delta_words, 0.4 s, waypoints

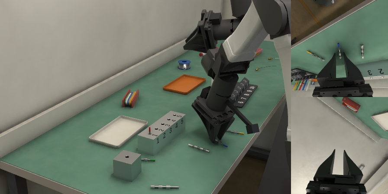R 124 324 1179, -92 15 37, -28 41 -87, 26. L 192 540 995, -19 92 33, -80 5 -59, 24. Camera 1354, 0 39 92, 100 1 0

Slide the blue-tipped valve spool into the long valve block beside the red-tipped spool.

R right 0 close 1 L left 2 near 2 tipaway 0 close 21
